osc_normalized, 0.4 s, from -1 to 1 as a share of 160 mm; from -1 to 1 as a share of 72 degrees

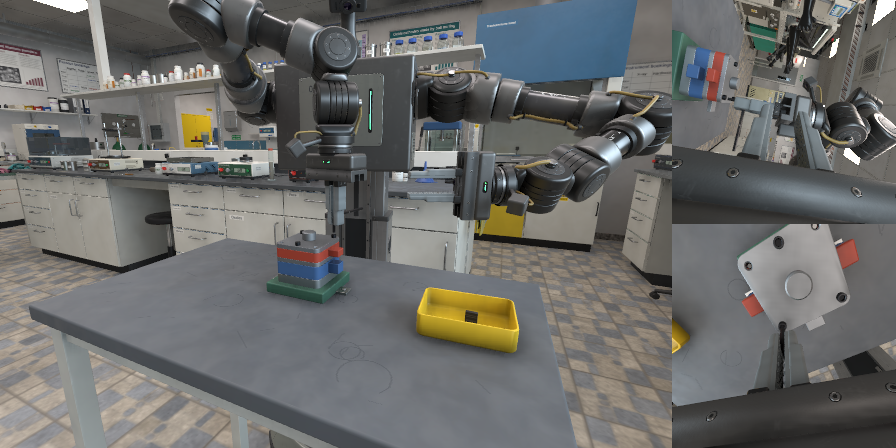R 380 59 130, 0 0 -100, -42 -91 0, 4. L 402 206 199, 26 -97 0, 0 0 100, 24. Camera 987 234 267, -94 -27 -23, -27 96 0

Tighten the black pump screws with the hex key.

[0.003, -0.004, -0.036, -0.001, 0.000, -0.013, 1.00, 0.000, 0.000, 0.000, 0.000, 0.000, 0.000, 0.56]
